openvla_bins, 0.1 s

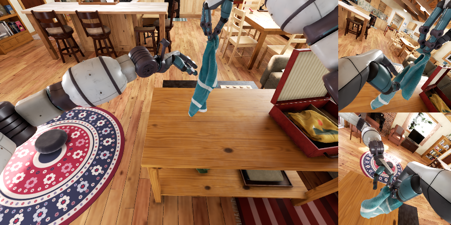R 171 -313 578, -1 70 71, -98 -14 13, 0, tips 21 49 154, 31 63 155, 7 62 154. L 110 -196 658, 87 35 35, -1 71 -70, 23, tips 21 -36 153, 30 -80 155, 6 -80 154. Base. Head 0 45. Camera 1449, 0 -71 -71

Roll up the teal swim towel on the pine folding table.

128 128 128 128 128 128 1 128 128 128 128 128 128 128 128 128 130 129 129 128 128 128 48 128 128 128 128 128 128 128 128 128 128 128 128 128 128
